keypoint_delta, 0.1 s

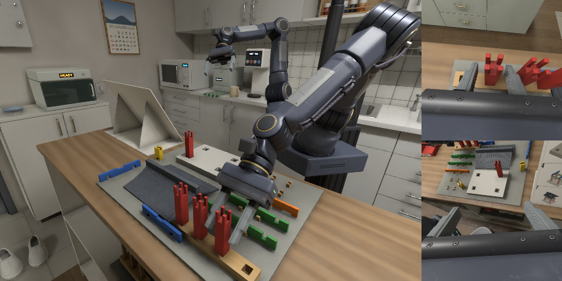R 34 67 974, -17 66 -74, -91 19 38, 110. L 25 304 296, -50 65 -57, -76 0 65, 46. Base. Camera 1269, 0 38 92, 100 -1 0

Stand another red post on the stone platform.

R500500500 L500500500530500474469500526 B500500500
